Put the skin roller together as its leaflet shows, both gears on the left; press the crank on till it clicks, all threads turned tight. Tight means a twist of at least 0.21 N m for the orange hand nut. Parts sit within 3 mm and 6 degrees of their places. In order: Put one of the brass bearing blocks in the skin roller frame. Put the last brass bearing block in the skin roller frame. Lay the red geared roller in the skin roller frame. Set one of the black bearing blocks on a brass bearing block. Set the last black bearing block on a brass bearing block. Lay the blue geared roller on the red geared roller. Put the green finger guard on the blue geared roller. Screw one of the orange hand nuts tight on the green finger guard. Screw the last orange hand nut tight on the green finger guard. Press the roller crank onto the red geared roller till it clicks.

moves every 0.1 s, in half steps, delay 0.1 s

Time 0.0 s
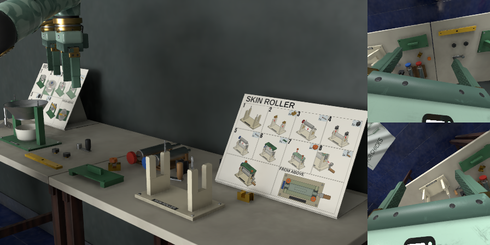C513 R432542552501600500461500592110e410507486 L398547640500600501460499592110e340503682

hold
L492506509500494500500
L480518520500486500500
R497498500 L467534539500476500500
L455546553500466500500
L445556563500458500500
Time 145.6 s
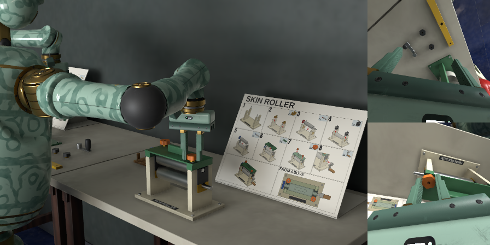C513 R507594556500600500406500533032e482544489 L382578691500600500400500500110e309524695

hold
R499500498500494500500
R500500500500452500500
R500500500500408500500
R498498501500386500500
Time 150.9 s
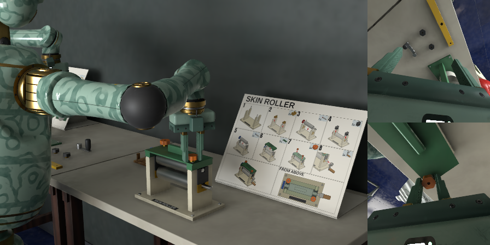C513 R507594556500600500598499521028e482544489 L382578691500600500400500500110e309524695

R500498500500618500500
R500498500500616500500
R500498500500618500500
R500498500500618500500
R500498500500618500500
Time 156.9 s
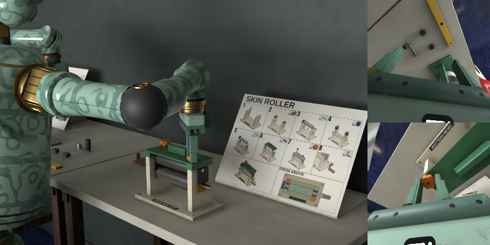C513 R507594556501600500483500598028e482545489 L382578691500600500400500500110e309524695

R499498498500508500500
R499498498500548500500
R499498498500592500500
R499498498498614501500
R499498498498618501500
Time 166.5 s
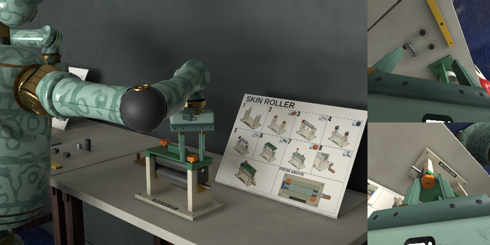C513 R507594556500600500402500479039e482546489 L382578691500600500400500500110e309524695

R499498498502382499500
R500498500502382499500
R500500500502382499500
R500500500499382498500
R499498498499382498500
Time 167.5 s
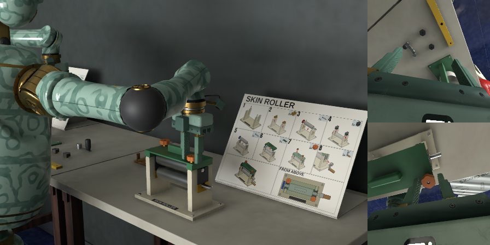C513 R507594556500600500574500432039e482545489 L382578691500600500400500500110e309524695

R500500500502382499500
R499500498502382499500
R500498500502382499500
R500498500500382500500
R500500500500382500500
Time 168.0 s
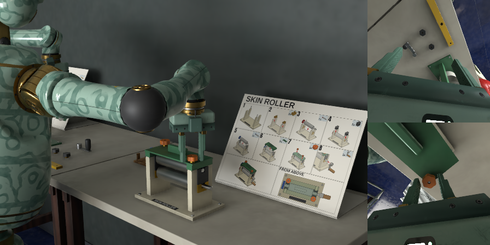C513 R507594556501600500594499534039e482545489 L382578691500600500400500500110e309524695

R500500500500382500500
R499498498502382499500
R497498500500382500500
R499500498500390500500
R500500500500432500500
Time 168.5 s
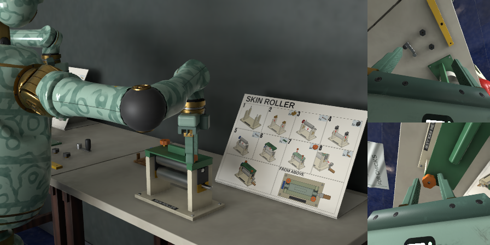C513 R507594556501600500513500599039e482546489 L382578691500600500400500500110e309524695

R500500500500474500500
hold
hold
R499498498500502500461
R499498498501510502500
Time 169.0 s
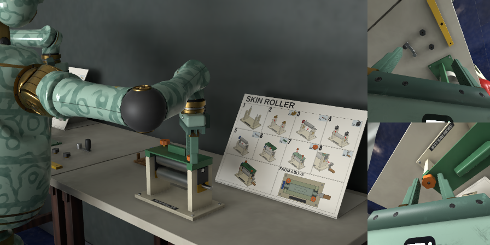C513 R507594556501600500482501598039e482546489 L382578691500600500400500500110e309524695

R499500498500548500500
R500500500500592500500
R500500500500614500500
R499500498500618500500
R499500498498618501500
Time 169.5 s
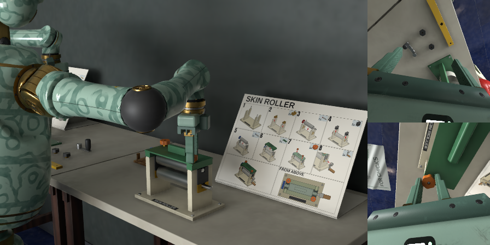C513 R507594556501600500538500593028e482546489 L382578691500600500400500500110e309524695

R499500498498616501500
R499500498498618501500
R499500498498618501500
R499500498500620503500
R499500498500618503500
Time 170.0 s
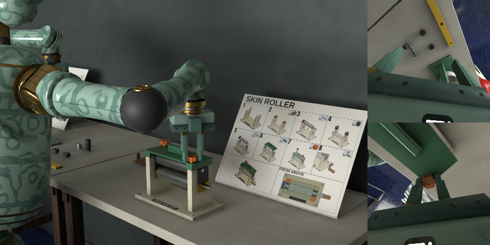C513 R507594556501600500599499510028e482546489 L382578691500600500400500500110e309524695

R499500498500618503500
R499500498500618503500
R499500498500618503500
R499500498500618503500
R497500500500618503500
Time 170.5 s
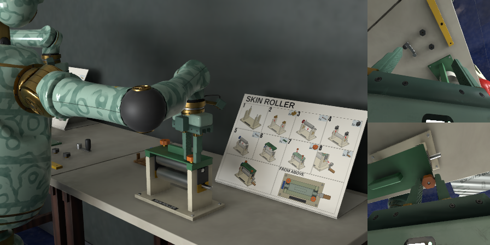C513 R508594556501600500555500416028e482546489 L382578691500600500400500500110e309524695

R497500500500618503500
R497500500498620501500
R497500500498618501500
R497500500498618501500
R497500500498618501500
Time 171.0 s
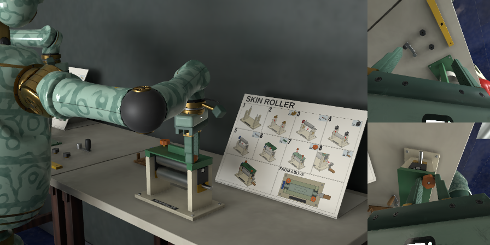C513 R508594556501600500451501413028e482546489 L382578691500600500400500500110e309524695

R497500500500618503500
R497500500500618503500
R497500500500618503500
R497500500500612503500
R499500498498572501500
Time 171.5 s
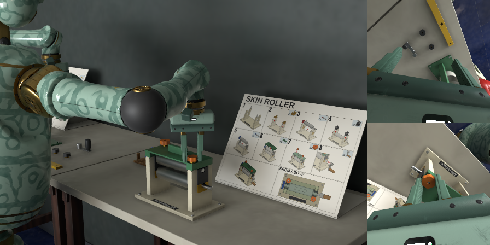C513 R507594557501600500400501503028e482546489 L382578691500600500400500500110e309524695

R499500498498528501511
hold
hold
hold
R499500498500494500500
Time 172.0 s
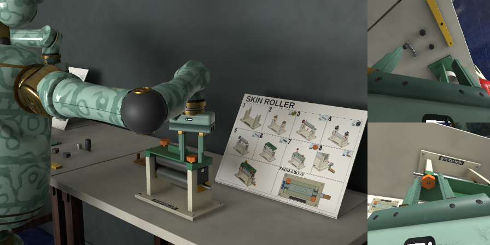C513 R507594556501600500406501534039e482547489 L382578691500600500400500500110e309524695

R499498498502460499500
R500498500502426499500
R500500500500410500500
R500500500500406500500
R500498500500406500500
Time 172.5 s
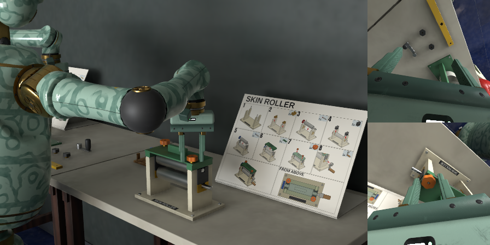C513 R507594556501600500401501490039e482546489 L382578691500600500400500500110e309524695

R497498500502412499500
R497500500502446499500
R499500498500480500500
hold
hold
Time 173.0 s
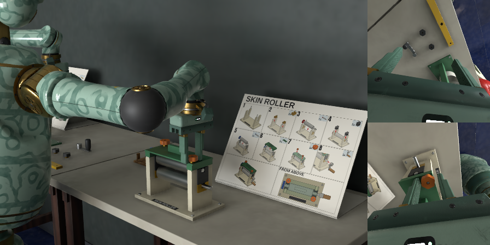C513 R507594556501600500424501435039e482546489 L382578691500600500400500500110e309524695

R500498500
hold
R500500500500486500500
R500500500501460502500
R500498500501454502462
hold
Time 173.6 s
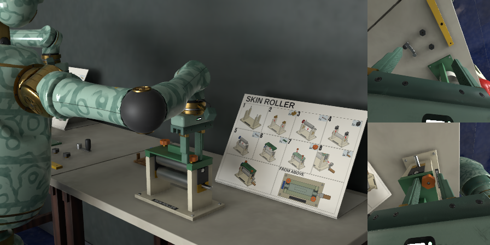C513 R507594556500600500433500426039e482546489 L382578691500600500400500500110e309524695

R500500500500494500500
hold
R497500500500516500500
R497500500500550500500
R500500500498574501500
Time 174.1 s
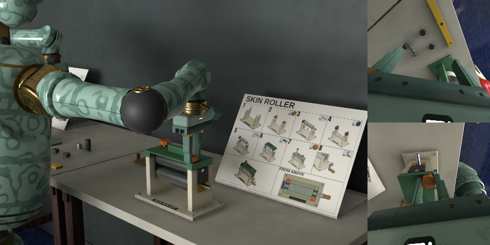C513 R507594556500600500438500422028e482546489 L382578691500600500400500500110e309524695

R502500499498582501500
R500500497498568501500
R500500497498536501500
R499500498500512500500
hold
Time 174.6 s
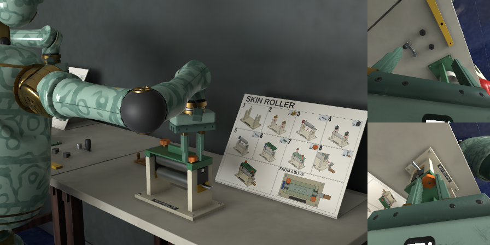C513 R507594556500600500406500466028e482547489 L382578691500600500400500500110e309524695

hold
hold
R499500498500500500516
hold
hold
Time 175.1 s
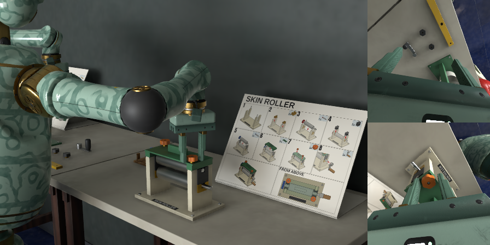C513 R507594556500600501406500467044e482546489 L382578691500600500400500500110e309524695

hold
R500488500
R500470500
R500460500
R500460500e506502508
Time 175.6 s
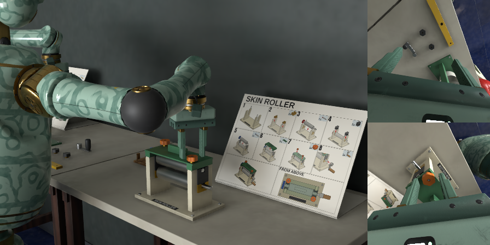C513 R507590556500600501406500467044e482546489 L382578691500600500400500500110e309524695

R500470500e505500506
R500484500e502502503
Re502502503
hold
hold
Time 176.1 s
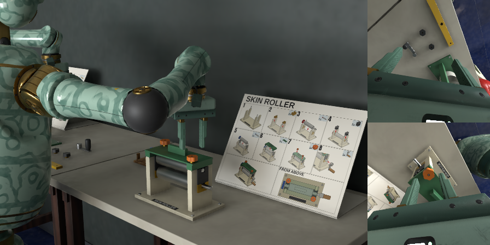C513 R507585557500600501406500467044e483547490 L382578691500600500400500500110e309524695

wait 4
R502498499
hold
hold
hold
R494498522
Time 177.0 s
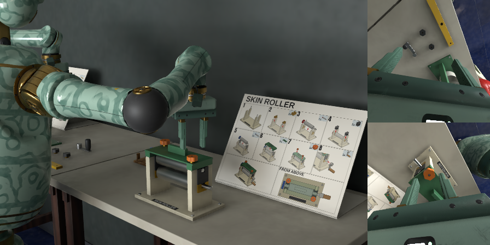C513 R508585556500600501406500467044e483547490 L382578691500600500400500500110e309524695

R487496548
R482494578497500500500
R479494596494498499500e551522600
R475492604485494494500e552488614
R473492602476490489500e547460631
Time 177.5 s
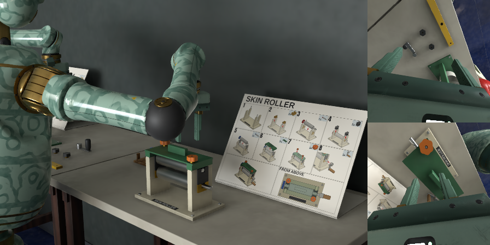C513 R504584574500600498406499466044e491555506 L382578691500600500400500500110e309524695

R472494603469488486500e536442642
R472498606468488485500e520428652
R468506609466488483500e501426657
R464516607466486483500e479430661
R463536598468486482500e461450655
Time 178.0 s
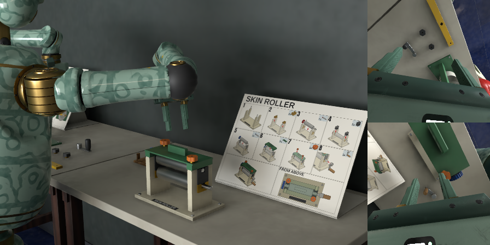C513 R496584603514594469410499457044e499540544 L382578691500600500400500500110e309524695

R460558585471488482500e446474652
R463580572471488482500e438502635
R470592562471486482500
R474592551475488484500
R477584546478488484500
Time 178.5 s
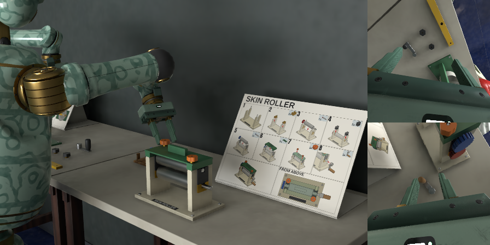C513 R488602623534577446415500447044e484535583 L382578691500600500400500500110e309524695

R483566536483490488500
R485548527489494493500
R493528513496496498500
R497514502
hold
